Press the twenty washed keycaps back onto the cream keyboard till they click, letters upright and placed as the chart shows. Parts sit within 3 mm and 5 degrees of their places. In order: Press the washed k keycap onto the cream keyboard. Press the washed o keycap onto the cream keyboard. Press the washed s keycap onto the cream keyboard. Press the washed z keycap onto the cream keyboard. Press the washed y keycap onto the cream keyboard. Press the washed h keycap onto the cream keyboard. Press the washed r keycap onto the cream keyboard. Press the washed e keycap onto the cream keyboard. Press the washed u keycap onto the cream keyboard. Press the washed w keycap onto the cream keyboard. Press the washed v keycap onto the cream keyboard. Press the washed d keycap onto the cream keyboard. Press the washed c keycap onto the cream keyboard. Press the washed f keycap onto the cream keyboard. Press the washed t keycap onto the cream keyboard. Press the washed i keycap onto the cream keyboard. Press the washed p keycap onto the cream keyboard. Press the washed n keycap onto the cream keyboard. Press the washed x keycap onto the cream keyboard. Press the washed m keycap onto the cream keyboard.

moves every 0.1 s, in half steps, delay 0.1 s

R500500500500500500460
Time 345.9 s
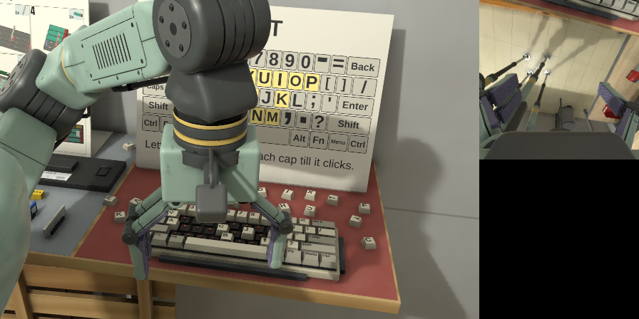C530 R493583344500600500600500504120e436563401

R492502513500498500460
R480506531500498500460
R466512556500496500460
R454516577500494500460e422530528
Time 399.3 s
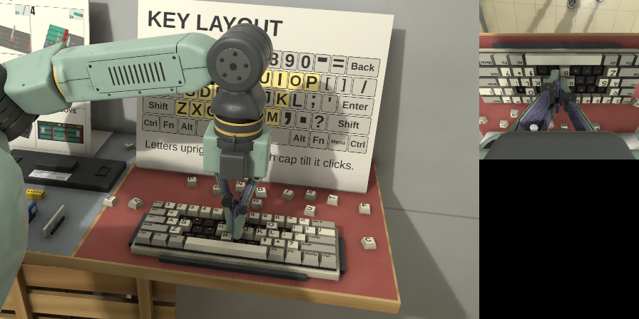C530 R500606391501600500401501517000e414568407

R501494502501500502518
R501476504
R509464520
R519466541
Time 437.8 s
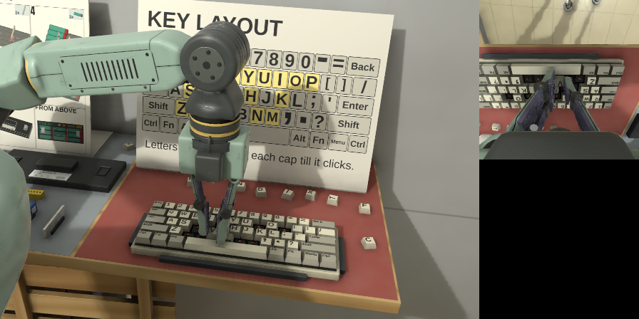C530 R493605388500600500401500517014e407565405

R500502500500500500510
R500502500500500500506
hold
hold
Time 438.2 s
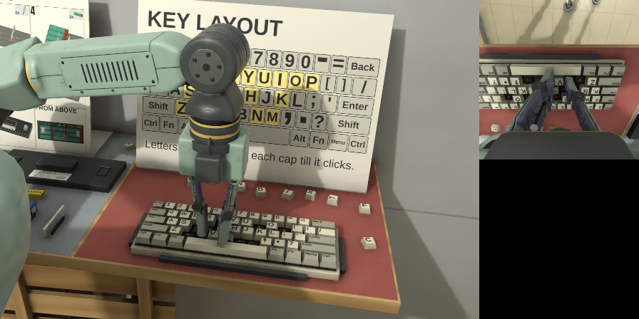C530 R493605388500600500401500517020e407566405

R500500500
R500496500
R500494500
hold
R500498500
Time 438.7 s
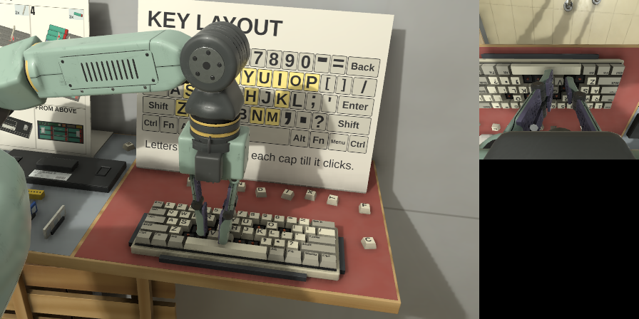C530 R493604388500600500401500517020e407565405

hold
hold
R500500500500500500480
hold
hold
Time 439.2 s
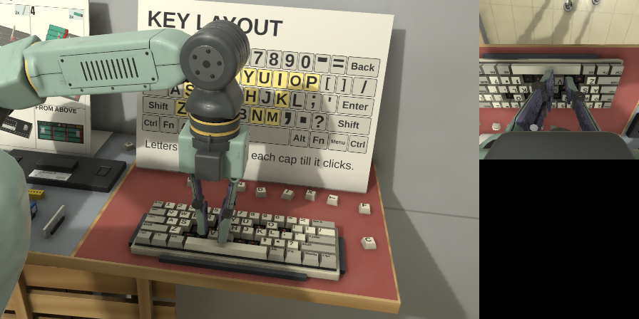C530 R493604388500600500401500517016e407565405

hold
hold
hold
hold
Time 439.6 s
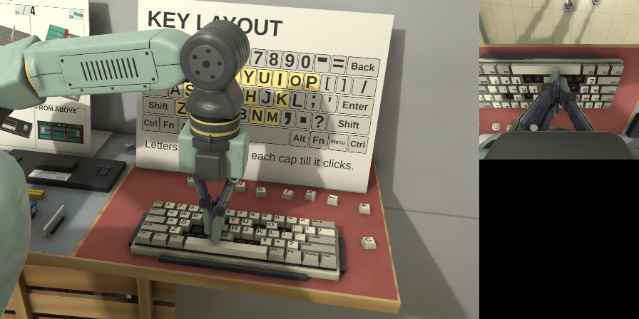C530 R493604388500600500401500517000e407565405

R500506500
R500514500
R500516500
R500514500
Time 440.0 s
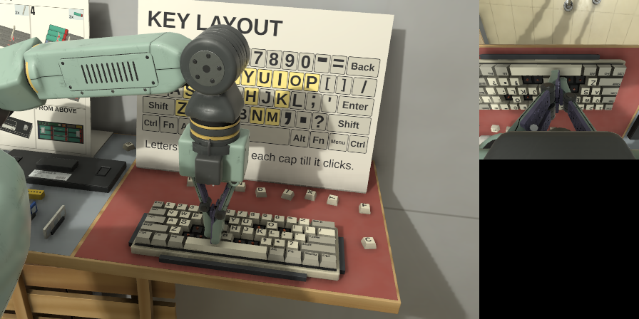C530 R493605388500600500401500517000e407566405

hold
hold
R500494500501500502518
R502476503501502502500
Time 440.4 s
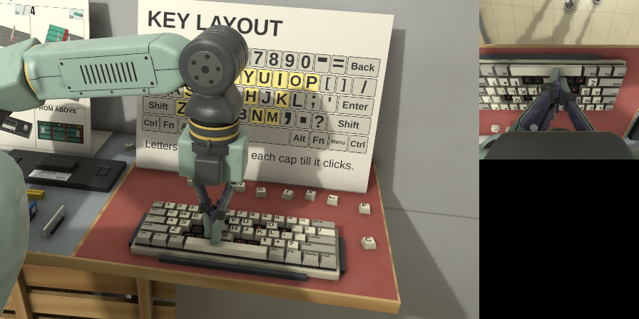C530 R493605388500600500401500517003e407565405

R507464517500518500500
R513466535500538500500
R523482560500562500500
R531496576500580500500
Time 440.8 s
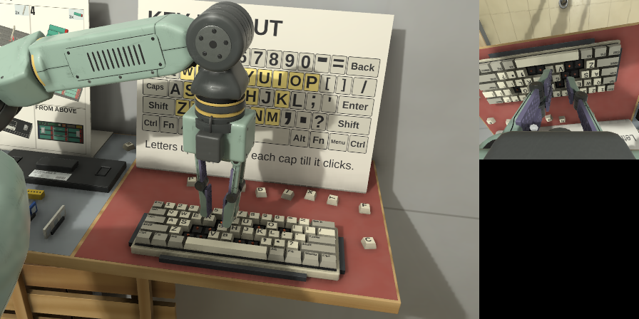C530 R496599395500600500410500543024e411568406

R535502588501594502500
R537502594501602502500
R535502588500596500500e541514506
R530502577502582499500e533500499
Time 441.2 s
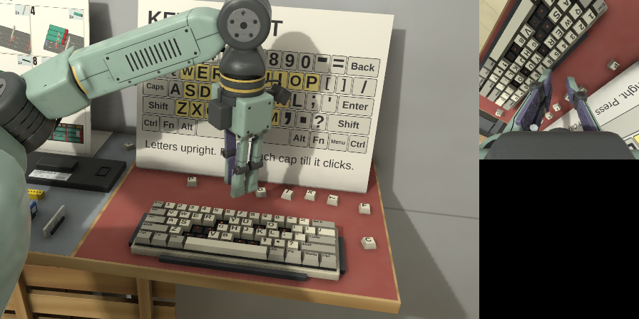C530 R503599414499600498460501591024e421575410

R521506558503562498500e519494496
R516512540503544498500e511490495
R508508521502522499500e502490496
R502502506502508499500
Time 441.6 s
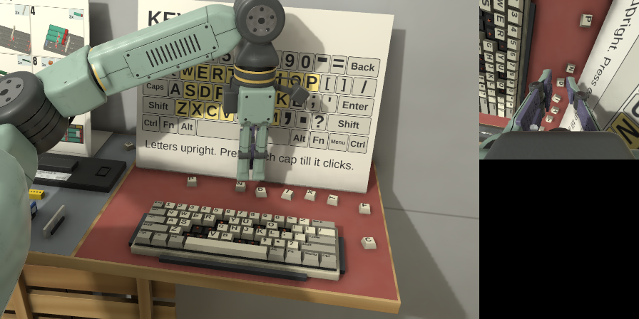C530 R507601424500600499492501600024e424573409

hold
hold
R513508501
R526516502500498500500
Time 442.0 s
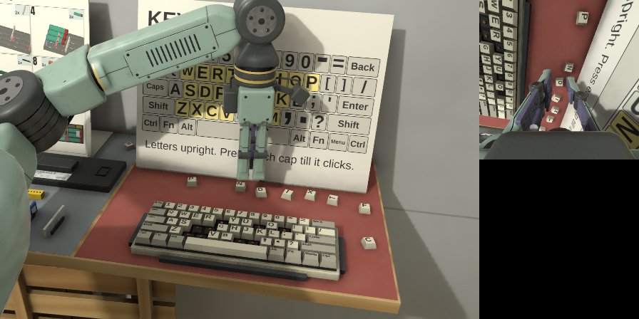C530 R508601424500600500493500600024e425573409

R528524502
R521528502
R511530502
R504528502
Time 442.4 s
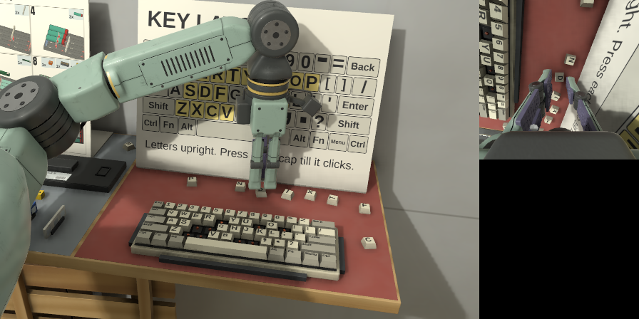C530 R512607424500600500492500600024e428576410

R500522500
R499514498
hold
hold
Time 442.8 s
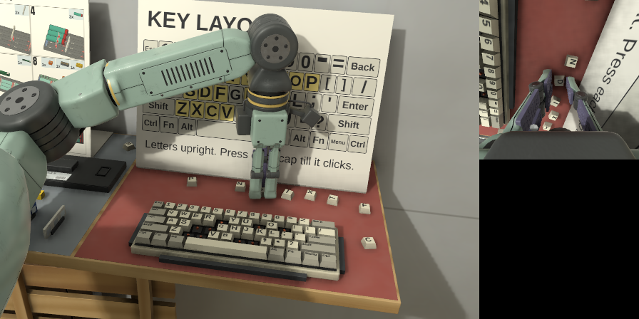C530 R512610424500600500492500600024e427578410

R500500500500498500476
hold
hold
hold
hold
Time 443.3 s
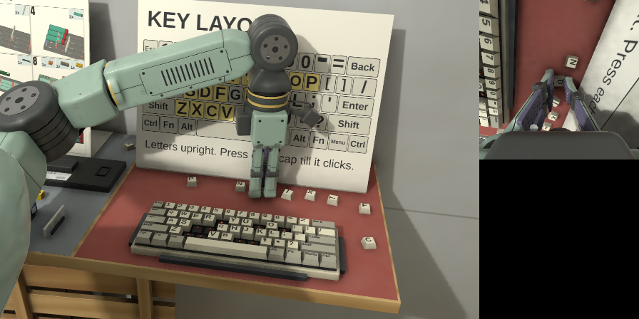C530 R512610424500600500492500600015e427577410

hold
hold
hold
R500472500
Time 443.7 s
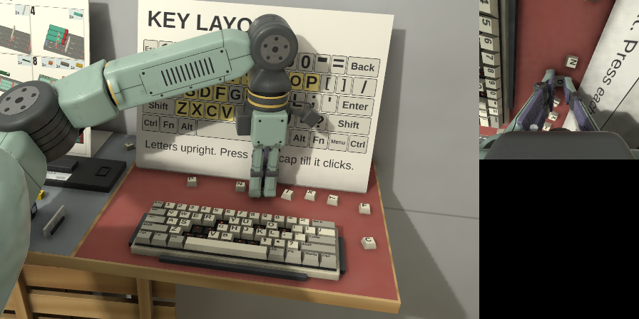C530 R512610424500600500492500600014e427577410

R499448498500502500500
R488442484500504500500
R474456470501508502500
R455476451501512502500
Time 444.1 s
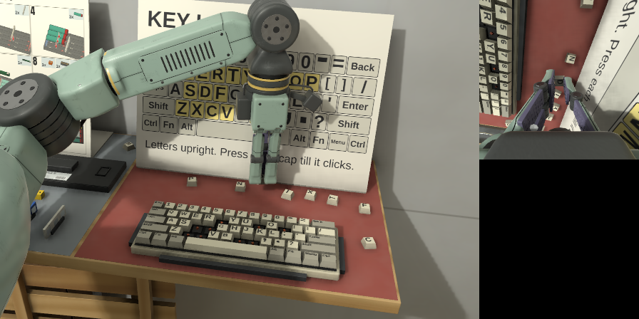C530 R511601422500600500494500600014e427572408

R445492436500514500500
R434500424497518500500
R431500419498520501500
R435500426498518501500
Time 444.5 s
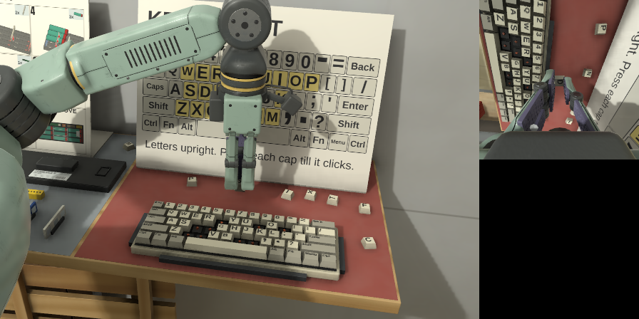C530 R498599408501600501506499600014e412572409

R445502436497514502500
R458510451497510502500e471514504
R470516465497508502500
R485520482
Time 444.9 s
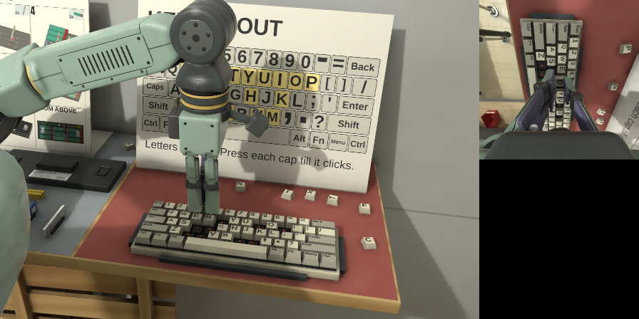C530 R488600395500600501515499599014e405574409

R494520495
R500514500
hold
hold
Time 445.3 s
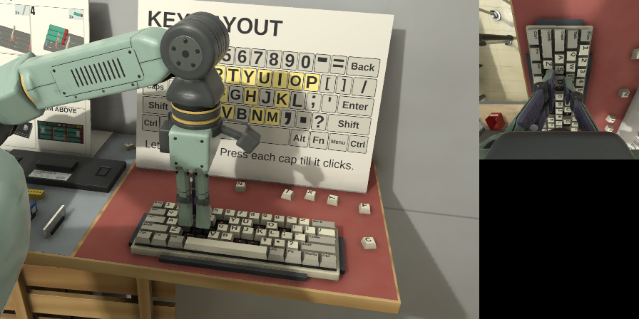C530 R486603394500600500516500599014e404575410

hold
R500502500
R500504500500502500500
R498506501
R500506500
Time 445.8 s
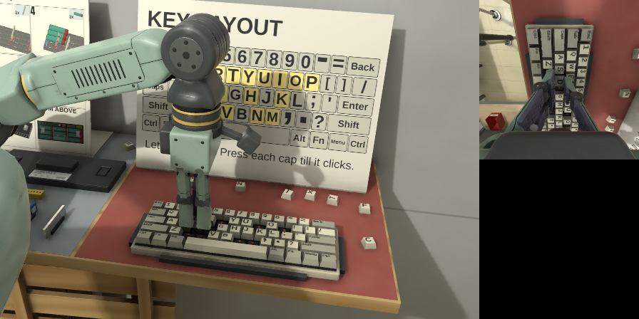C530 R486604394500600500517500599014e404576410

R500504500
R500502500500500500510
R500502500500500500506
hold
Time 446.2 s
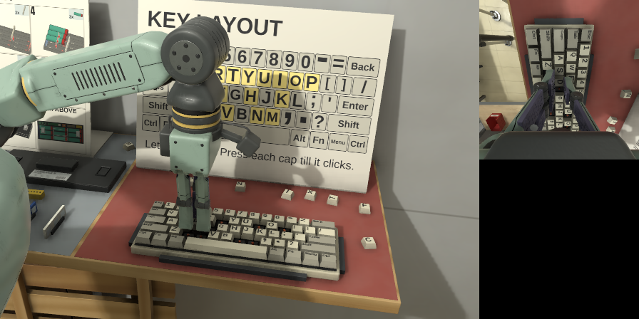C530 R486605394500600500517500599016e404576410

R500500500
hold
R500496500
R500492500
hold
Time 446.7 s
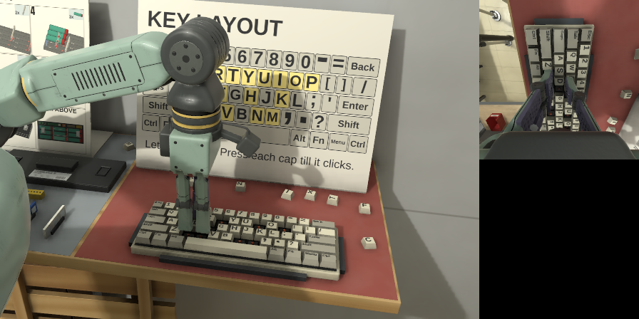C530 R486604394500600500517500599020e404576410

hold
hold
R500500500500500500480
hold
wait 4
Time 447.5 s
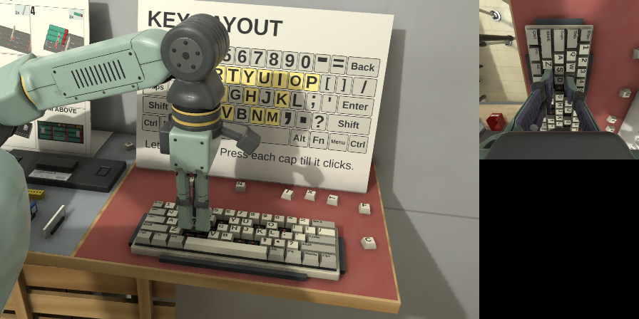C530 R486604394500600500517500598019e404576410

hold
hold
hold
hold
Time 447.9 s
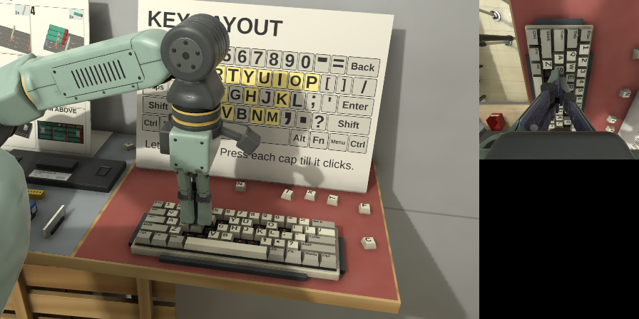C530 R486604394500600500517500599000e404576410

R500504500
R500512500
R500516500
R500516500e490496497
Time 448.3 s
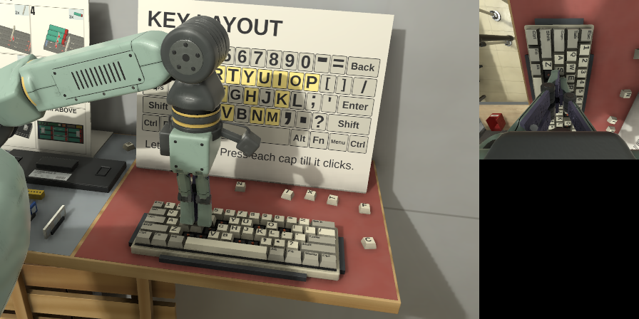C530 R486605394500600500517500598000e404576410

R500514500e489492495
hold
R500514500500500500500
hold
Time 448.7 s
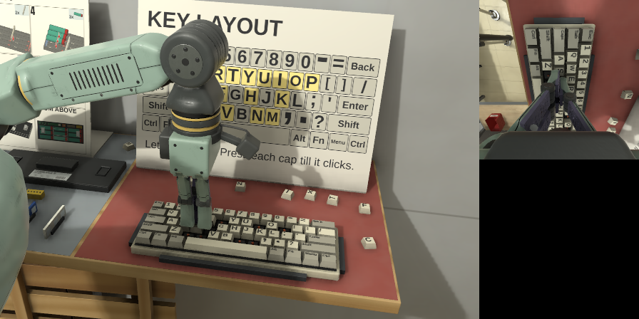C530 R486606394500600500517500599000e403575409

hold
R500494500498500501518
R503476500498502501500
R520464501500512500500
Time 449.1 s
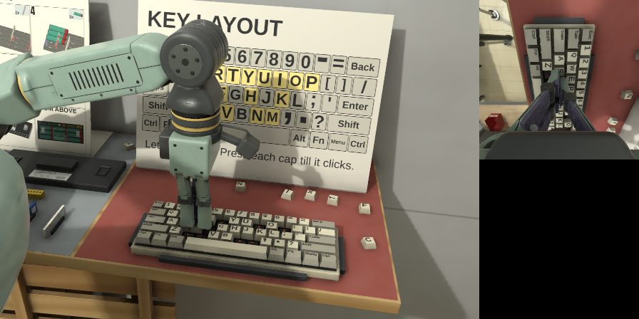C530 R487604394500600500517500599006e403574409

R540468501500524500500
R567484504500538500500
R585496506500550500500
R598500504502558499500
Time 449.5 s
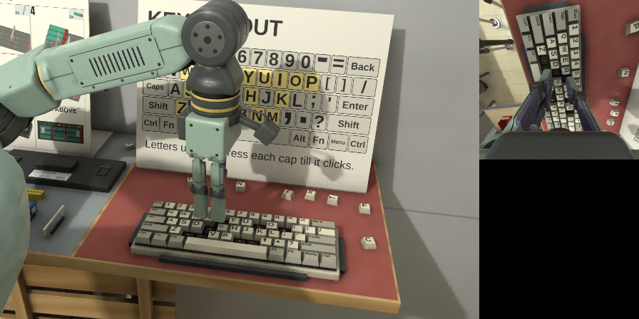C530 R497599395499600500538501592024e418573409

R608500504502564499500
R614502505502566499500e605498479
R614502505502566499500e600488469
R611500505500566497500e601494463
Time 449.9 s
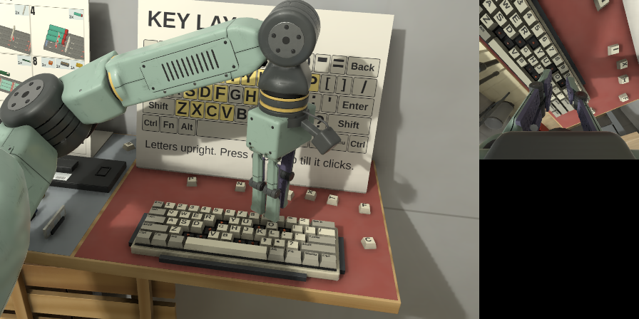C530 R520599396499600500576501565024e441573405

R611500505500566497500
R599502506502558499500
R586502503503550498500
R566506503502538496500
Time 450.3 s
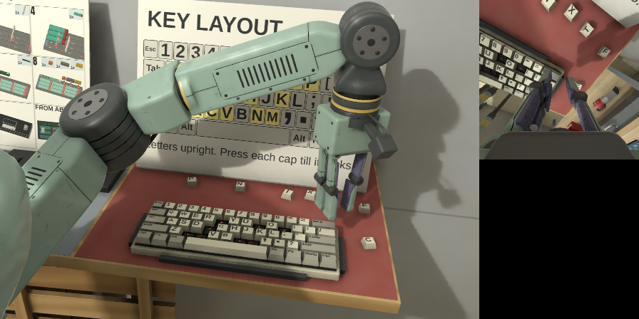C530 R543599397498600499597502525024e462573395

R547512504500528497500
R524510503502514499500
hold
hold
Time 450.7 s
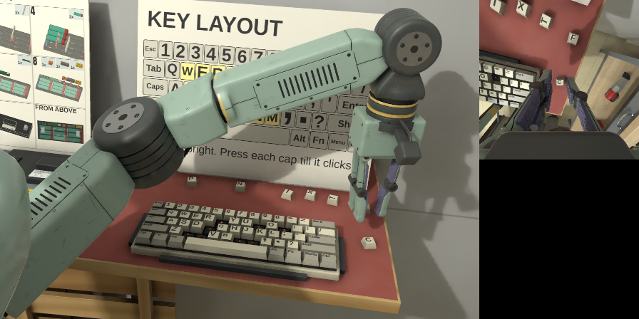C530 R551601397499600500600501508024e468574391

hold
R502508489
R504516478
R504524475
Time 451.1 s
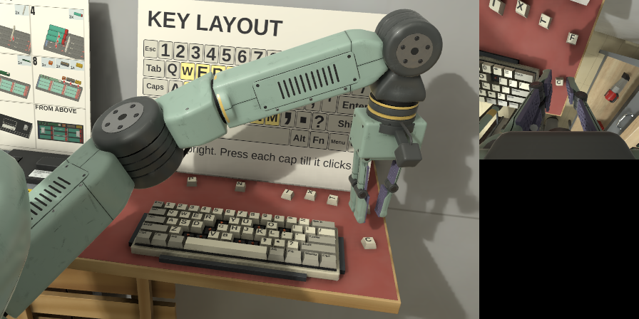C530 R551602395500600500600500508024e468575392

R502528479
R499530488
R500528497
R500522500
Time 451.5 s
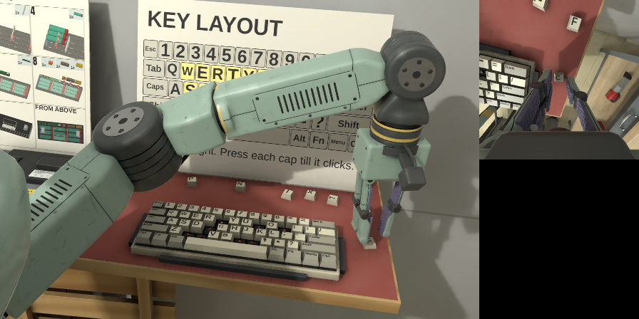C530 R551608392500600501600500508024e467578394

R500514500
hold
hold
R500500500499500498476
